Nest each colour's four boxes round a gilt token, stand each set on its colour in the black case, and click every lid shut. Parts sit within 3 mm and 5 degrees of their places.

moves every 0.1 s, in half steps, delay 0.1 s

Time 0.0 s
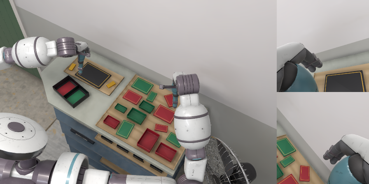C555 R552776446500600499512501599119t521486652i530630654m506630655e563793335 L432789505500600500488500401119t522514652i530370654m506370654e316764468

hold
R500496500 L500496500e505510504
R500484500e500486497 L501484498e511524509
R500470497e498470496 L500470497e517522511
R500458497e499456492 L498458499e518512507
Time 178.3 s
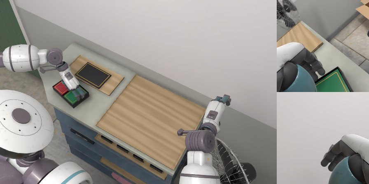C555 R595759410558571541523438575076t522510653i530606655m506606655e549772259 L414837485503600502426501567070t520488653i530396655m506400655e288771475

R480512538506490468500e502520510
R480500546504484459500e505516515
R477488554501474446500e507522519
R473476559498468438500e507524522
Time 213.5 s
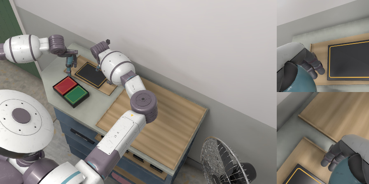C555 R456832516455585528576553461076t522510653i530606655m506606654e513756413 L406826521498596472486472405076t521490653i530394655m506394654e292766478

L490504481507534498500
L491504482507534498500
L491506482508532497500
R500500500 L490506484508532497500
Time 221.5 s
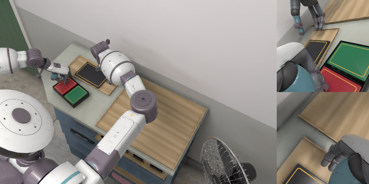C555 R455832516455585528576553461076t522510653i530606655m506606654e513756413 L397835505500600500405500469000t530445600i525438654m508446593e268763458

L551496449
L551500449i500501500
L550502451i500502500e525506529
L549502452i500501500
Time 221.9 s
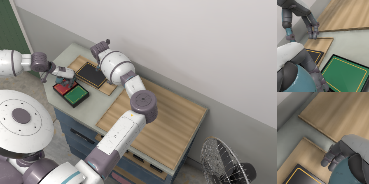C555 R456832516455585528576553461076t522510653i530606655m506606654e513756413 L408835493499600500405499469000t530445600i526440654m508446593e273765463

L543508458
L531520466
L517520483
L505518494
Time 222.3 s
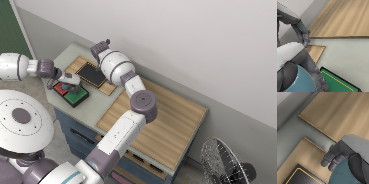C555 R456832516455585528576553461076t522510653i530606655m506606654e513756413 L416837485499600500405499469000t530446600i526440654m508446593e279767468

L500516500
L499514502
hold
L495512503
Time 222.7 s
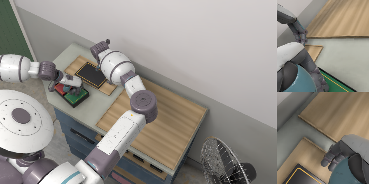C555 R455831516455585529576553461076t522510653i530606655m506606654e513756413 L417839485500600500405500469000t530446600i526441653m508446593e279767468

hold
Li500499500
hold
hold
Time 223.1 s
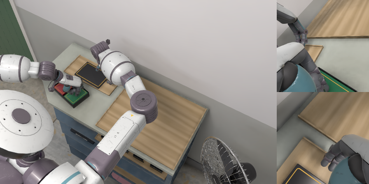C555 R456831516455585529576553461076t522510653i530606655m506606654e513756413 L417839485500600500405500469000t530446600i526441653m508446593e279767468

Li499498501
L496512505i499497501
Li500498501
L493512505
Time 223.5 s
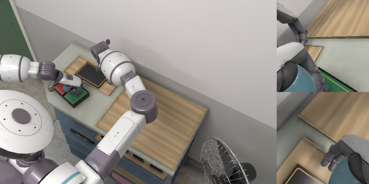C555 R456831516455585529576553461076t522510653i530606655m506606654e513756413 L417839485500600500405500469000t530446600i526441653m508446593e279767468

hold
L496512505
Li499498500
hold
hold
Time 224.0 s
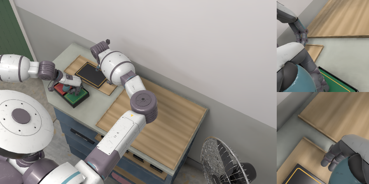C555 R455831516455585529576553461076t522510653i530606655m506606654e513756413 L416839486500600500405500469000t530446600i526441653m508446593e278767468

Li499496501
L496512505
L495512506
Li499495501
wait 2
L496512505
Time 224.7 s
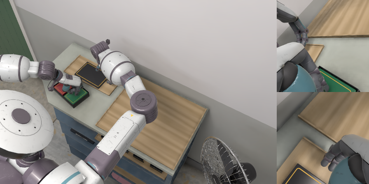C555 R455831516455585529576553461076t522510653i530606655m506606654e513756413 L416839486500600500405500469000t530446600i526441653m508446593e278767468

Li498494502
L495512506
Li499495501
hold
Li499496501
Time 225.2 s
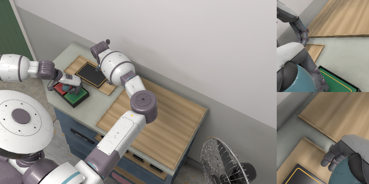C555 R455831516455585529576553461076t522510653i530606655m506606654e513756413 L416839487500600500405500469000t530446600i526440654m508446593e278767467

Li499495501
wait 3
L496512505i498494501
hold
L495512506
hold
hold
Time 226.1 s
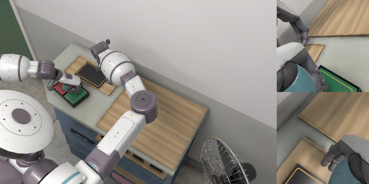C555 R455831516455585529576553461076t522510653i530606655m506606654e513756413 L415839487500600500405500469000t530446600i526440654m508446593e278767467

hold
Li498494501
hold
L496512505
hold
Li498494501
L495512503i498493501
hold
Li498493501
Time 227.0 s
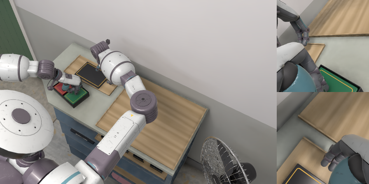C555 R455831516455585529576553461076t522510653i530606655m506606654e513756413 L415839487500600500405500469000t530446600i526439654m508446593e277767467

hold
L496512505i498493501
Li498492501
hold
L495512506
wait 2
Li498492502
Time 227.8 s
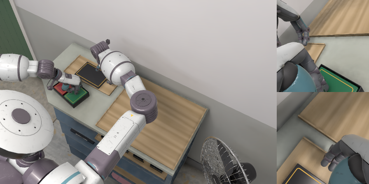C555 R455831516455585529576553461076t522510653i530606655m506606654e513756413 L415839488501600500405500469000t530446600i525438654m508446593e277767467

hold
Li498492501
Li499494501
hold
L496514505i498493501
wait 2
L495512506
hold
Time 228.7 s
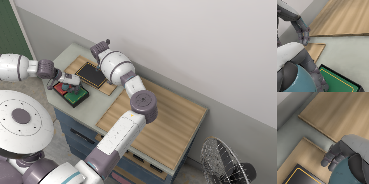C555 R455831516455585529576553461076t522510653i530606655m506606654e513756413 L415839488501600500405500469000t530446600i525438654m508446593e277767467

L495514506
hold
L495512506
hold
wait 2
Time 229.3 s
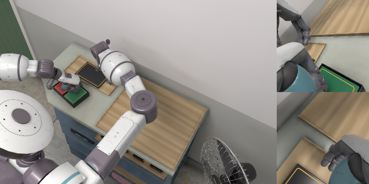C555 R455831516455585529576553461076t522510653i530606655m506606654e513756413 L414839489501600500405500469000t530446600i525438654m508446593e277767467

L496506502
L496496502
L495480506
L491464511i499498500
L473466522i500502500
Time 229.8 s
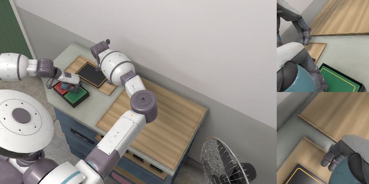C555 R455832516455585528576553461076t522510653i530606655m506606654e513756413 L414836490500600500405500469000t530445600i525436655m508446593e276766466

L457478535i500502499
L451486542i500502499
L450492544
L458494537i501503499
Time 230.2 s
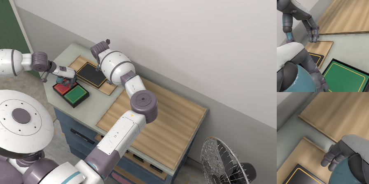C555 R455831516455585529576553461076t522510653i530606655m506606654e513756413 L405831497500600500405500469000t530445600i526439654m508446593e270763459

L469496527
L484498513500500500500i500503499
L496498505
hold
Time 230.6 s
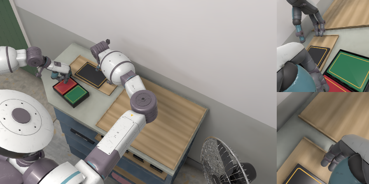C555 R455831516455585528576553461076t522510653i530606655m506606654e513756413 L399830502500600500405500469000t530445600i526442653m508446593e268762457

Li500499500
L500502500i499497501
Lt499500509i498487504m500500505
Lt497510535i499465506m499498524
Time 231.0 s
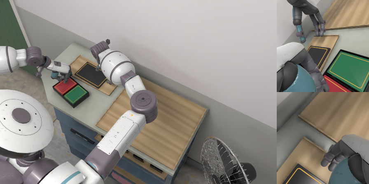C555 R455832516455585528576553461076t522510653i530606655m506606654e513756413 L399830502500600500405500469000t530445600i526440653m508446593e268762457

Lt494539551i500452504m498473550
Lt493561539i504447497m498434552
Lt495553516i505463495m499437532
Lt498532500m500463508
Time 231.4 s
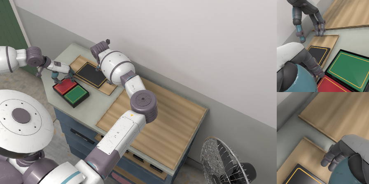C555 R455832516455585528576553461076t522510653i530606655m506606654e513756413 L399830502500600500405500469081t523493654i527382657m506400653e268762457

Li502493498m500481500
hold
hold
hold
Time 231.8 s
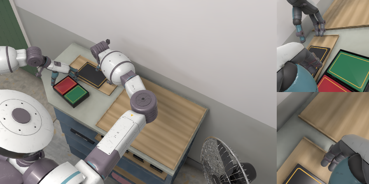C555 R455832516455585528576553461076t522510653i530606655m506606654e513756413 L399830502500600500405500469119t522513652i530370653m506371655e268762457

Lm500499500
R499500502 Lt500495501i500505501m500501500
R493500505 L502498504499494502500t500491501i500508501m500505500
R485500508 L503498508499486502500t500489501i500510501m500508500
R481500510 L505496515499478504500t499490500i500510500m500510500
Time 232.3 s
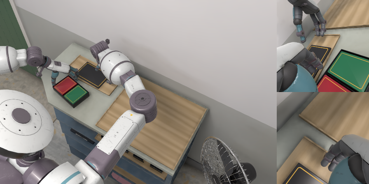C555 R454831517455585528576553461076t522510653i530606655m506606654e511756414 L399830503499600499407499464107t522504653i530379655m506375655e268762458

R482500511 L504496520496472507500t499490500i500510500m500510500
R482500511 L506494521496468507500t500490500i500510500m500510500
R484500510 L507494522496468507500t500494500i500505500m500510500
R489500507 L507494522496468507500t500495500i500505500m500505500
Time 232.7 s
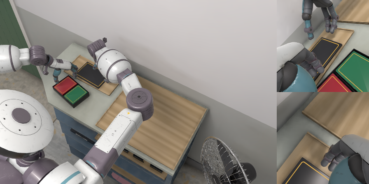C555 R450831519455585528576553461076t522510653i530606655m506606654e508756416 L400829507495600495417493444082t522493653i530391655m506388655e272763462

L507494522495466506500m500505500
L509494521495466506500t500493500i500505500m500502500e523500525
L507494522494466508500t500501500i500501500m500501500
L507494522492468506500t500501500i500499500m500501500
